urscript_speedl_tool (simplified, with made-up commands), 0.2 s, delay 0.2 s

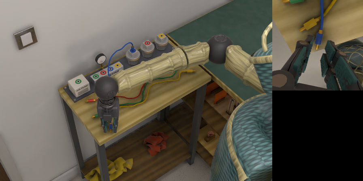R -134 1346 964, 0 100 0, 100 0 -4, 26. Camera 1389, -2 76 65, 100 2 0

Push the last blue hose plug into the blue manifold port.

speedl(in_tool([-0.012, 0.004, 0.018, -0.01, 0.00, -0.15]), a=5)
rq_move(196)
